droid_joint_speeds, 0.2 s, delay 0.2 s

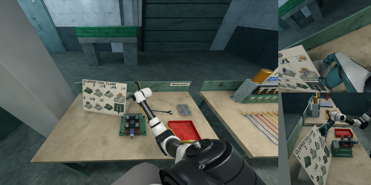R joints 22 16 91 23 -66 82, 612 -286 1010, 49 68 -54, 56 -72 -41, 36, tips 15 21 124, 24 73 126, 7 72 126, -10 40 66, -22 39 59. Torso joints 456. Base. Camera 63 -50 1568, 65 -41 -65, -53 -85 0

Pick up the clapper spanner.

[0.13, -0.15, -0.14, -0.14, 0.01, -0.03, 0.62, 0.000, 0.000, 0.000, 0.000, 0.000, 0.000, 0.000, 0.000, 0.000, 0.000, 0.000, 0.000, 0.000, 0.000, 0.000, 0.000, 0.000, 0.000, 0.00]
